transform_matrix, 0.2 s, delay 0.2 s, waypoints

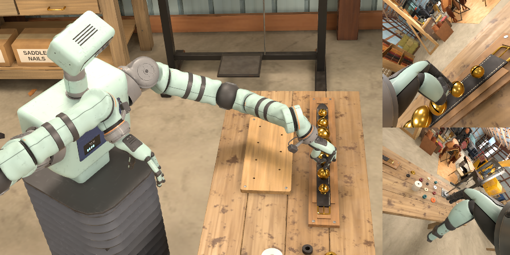R 436 -145 1178, 0 0 -100, 100 0 0, 81, tips 13 -10 103, 18 89 104, 3 90 105. L 644 403 867, 1 0 -100, -88 -47 -1, 0, tips 18 -37 67, 15 -39 104, 6 -37 62. Base. Camera 1243 -840 2123, -53 58 -61, 79 61 -11
right matrix: 0.000 1.000 -0.001 0.436 1.000 0.000 0.001 -0.145 0.001 -0.001 -1.000 1.178; gripper: 0.081; thumb: 0.013 -0.010 0.103; index: 0.018 0.089 0.104; middle: 0.003 0.090 0.105
left matrix: 0.473 -0.881 0.014 0.644 -0.881 -0.473 -0.003 0.403 0.009 -0.011 -1.000 0.867; gripper: 0.000; thumb: 0.018 -0.037 0.067; index: 0.015 -0.039 0.104; middle: 0.006 -0.037 0.062
base: 0.000 0.000 0.000

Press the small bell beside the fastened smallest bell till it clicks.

right matrix: -0.001 1.000 -0.003 0.439 1.000 0.001 -0.002 -0.142 -0.002 -0.003 -1.000 1.178
left matrix: 0.480 -0.877 0.006 0.640 -0.877 -0.480 0.004 0.407 -0.001 -0.007 -1.000 0.881; thumb: 0.017 -0.037 0.067; index: 0.015 -0.042 0.105
base: 0.000 0.000 -0.001
